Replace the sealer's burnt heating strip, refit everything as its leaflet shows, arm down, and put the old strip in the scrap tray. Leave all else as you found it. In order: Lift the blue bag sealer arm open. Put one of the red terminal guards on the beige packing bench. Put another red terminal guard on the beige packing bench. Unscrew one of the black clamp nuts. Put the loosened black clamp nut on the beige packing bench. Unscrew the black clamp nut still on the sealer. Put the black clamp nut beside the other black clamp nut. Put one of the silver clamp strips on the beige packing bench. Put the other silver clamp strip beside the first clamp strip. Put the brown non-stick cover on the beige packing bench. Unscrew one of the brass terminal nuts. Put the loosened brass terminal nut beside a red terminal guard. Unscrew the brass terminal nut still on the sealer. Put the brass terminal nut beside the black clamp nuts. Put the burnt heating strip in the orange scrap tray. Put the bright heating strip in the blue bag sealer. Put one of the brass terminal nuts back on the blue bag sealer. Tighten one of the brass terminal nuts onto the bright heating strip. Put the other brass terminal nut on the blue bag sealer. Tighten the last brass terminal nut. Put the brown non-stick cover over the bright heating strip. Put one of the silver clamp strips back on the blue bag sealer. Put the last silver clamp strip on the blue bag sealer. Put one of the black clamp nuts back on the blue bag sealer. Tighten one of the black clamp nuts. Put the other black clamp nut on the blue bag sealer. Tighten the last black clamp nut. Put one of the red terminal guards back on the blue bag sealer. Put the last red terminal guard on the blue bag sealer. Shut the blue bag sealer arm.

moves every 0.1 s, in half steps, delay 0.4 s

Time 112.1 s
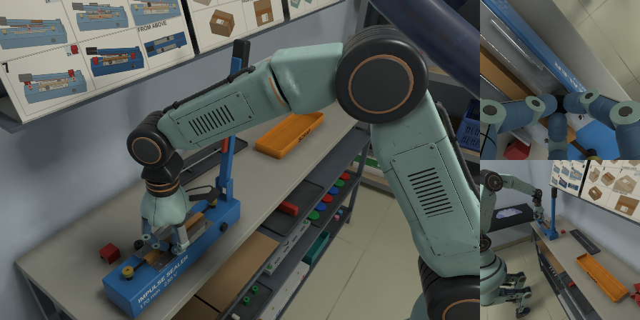C535 R468640376500600500480500402009t500488644i511506645m488505645e544542357

Rt500499500i495498497m506499497
Rt500492503i505503501m497504501
Rt500490503i508505502m493506502
Rt500488504i509506503m492508502
Rt500489504i508505503m492507502
Ri503502501m497502501
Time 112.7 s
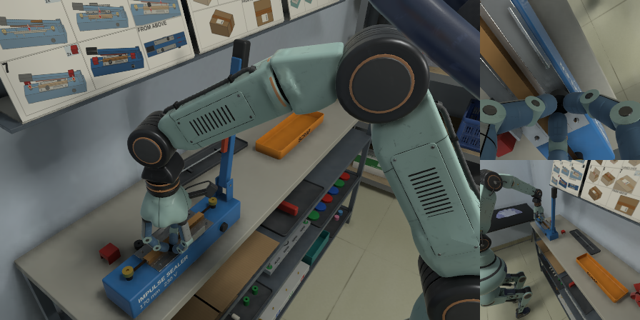C535 R468640376499600501490501401009t500488643i511506645m488505645e544542357

Rt500501500
R500500500500506500500i499499499m501499500
R500504502500516500500
R500504502500518500500t500501499
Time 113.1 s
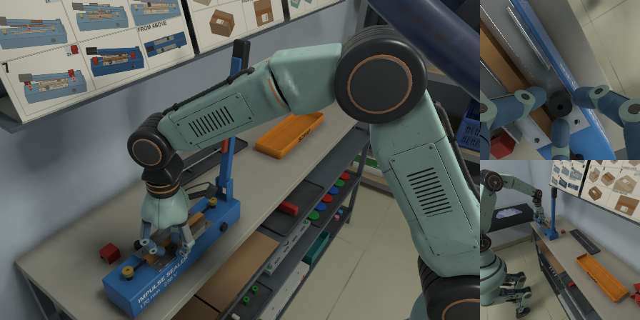C535 R468641376500600501490501401031t500476647i520511647m480512647e544542357

R500502500500510500500
R500500500500504500500
hold
hold
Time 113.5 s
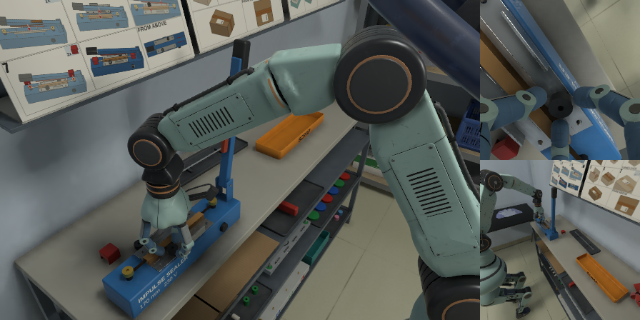C535 R468642376500600500482500402029t500478647i519511647m481512647e544542357

Rt500505500i496498500m505496500
hold
Ri496498500
Rt500505500i496498500m504498499
Rt500503499i496498498m505497497
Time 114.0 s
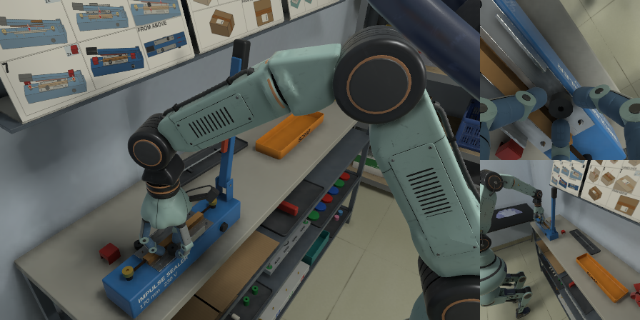C535 R468642376500600500479500402028t500478646i519511646m481512647e544542357

Rt500510495i487492493m514492492
Rt500516491i479488486m522487486
Rt500518489i477487484m524487484
Rt500517491m523488485
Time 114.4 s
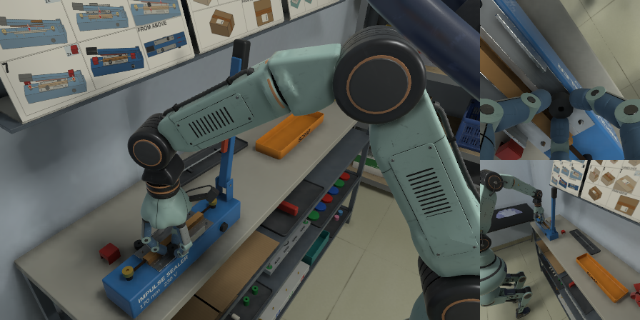C535 R468642376500600500479500402020t500482647i516509647m485509647e544542357

R500496500
Ri478486485
hold
R500496500500484500500
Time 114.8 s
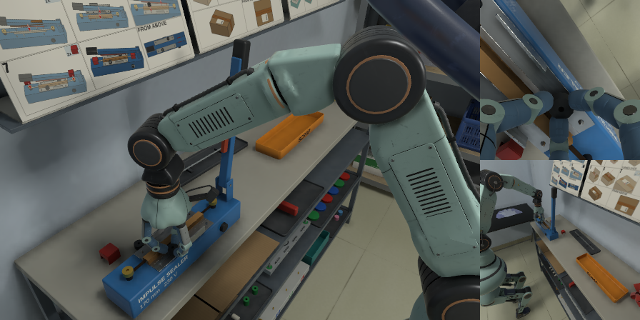C535 R468642376500600500479500402016t500485646i515509646m486507646e544542357

R500492500500454500500
R500484500500450500500
R500474500500472500500m524490485
R500476500
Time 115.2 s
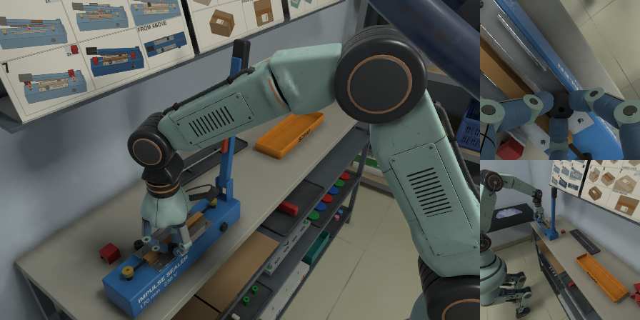C535 R468641376500600500479500402015t500485645i514509646m486507646e544542357

R500488500
hold
hold
R488488515498528502500t500515492i480487487m522491487
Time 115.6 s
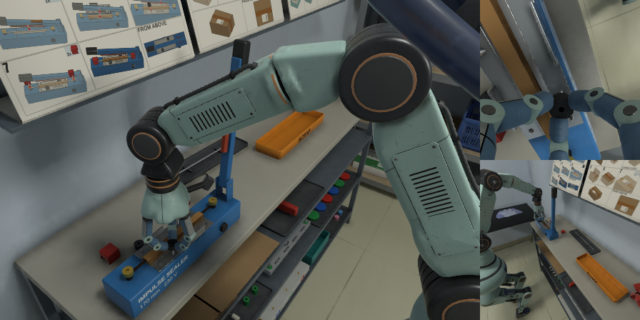C535 R468638376500600501507501400015t500485645i514509646m486507646e545541357

R475478531498556504500t500512494i483489490m519493490
R461486548497582506500t500511495i485490491m517494491
R453502559495600508500t500509495i486491492m515494492
R451510563495608510500t500508496i486492493m513495493
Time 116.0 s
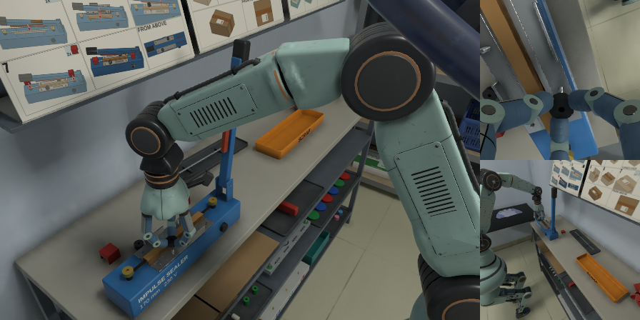C535 R468636376500600501507501400015t500485645i515508646m487507646e546541356

R451512563495610510500i487493493m512495494
R451514561497610508500t500508497i487493494
R451516561497608508500t500507497i488494494m511496495
R451522561495608508500
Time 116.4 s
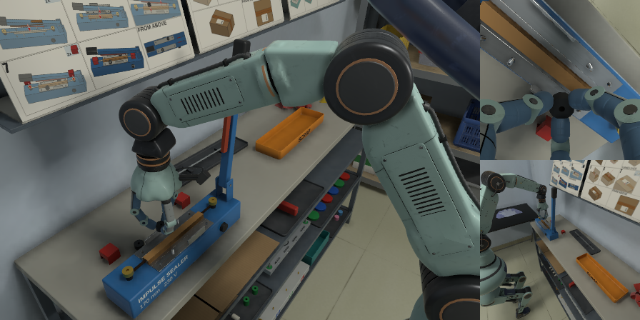C535 R460633386495600499452497413016t500485646i516508646m487508646e541545360

R451532561495608506500
R454554557494600497500
R459572548493586491500m510496495
R473576531491554489500
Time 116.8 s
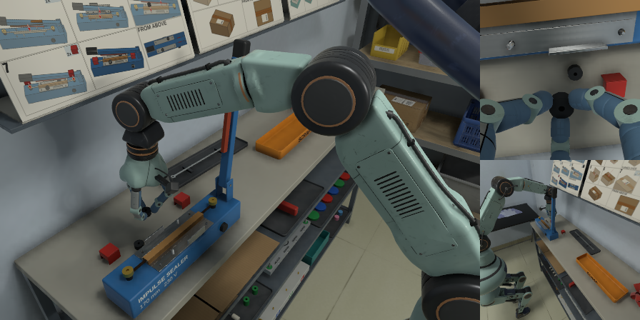C535 R449636400490599502403490477017t500484646i516508646m487508646e533553366

R488566517493524489500
R497548506495508493500
R498534500
hold
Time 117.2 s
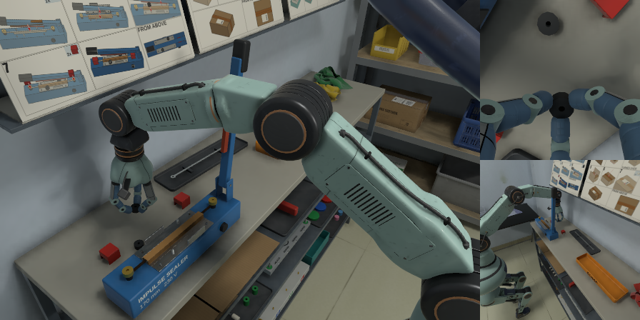C535 R439647412494600503413493549017t500484646i516508646m487508646e521570374

R500506498502500500500
hold
hold
Rt500505498i491495496m508497497
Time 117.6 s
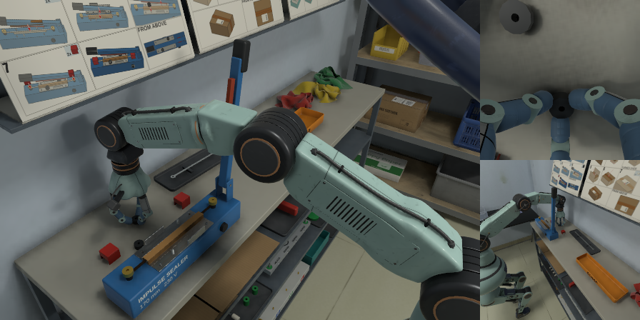C535 R438659414499600499419500559017t500484646i516508646m487508646e515581377

Rt500502499i497498499m503499499
Rt500499500i501501500m499501500
Rt500497500i503502500m497502500
Rt500495500i504502500m496502500
R500502500t500491500i507504500m492505500
Ri505503500m493504500
Ri503502500
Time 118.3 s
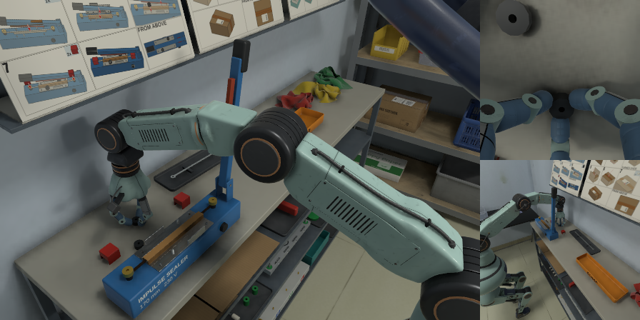C535 R438659414499600500419499559018t500483646i516509646m486508646e515581377

R500498500m498501500
R500486500
R500474500
R500480500
